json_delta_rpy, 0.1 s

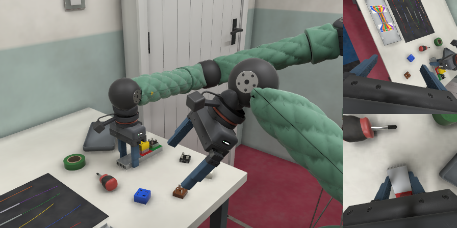R 914 -74 13, 0 0 -100, 56 -83 0, 44. L 829 213 174, 58 -17 -80, 1 -98 21, 110. Camera 963 734 516, -20 -89 -41, -98 22 0

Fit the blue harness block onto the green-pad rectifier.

{"right": {"position": {"x": 0.0, "y": -0.5, "z": 3.4}, "grip": 0.31}, "left": {"position": {"x": 0.0, "y": -0.1, "z": 0.0}}}
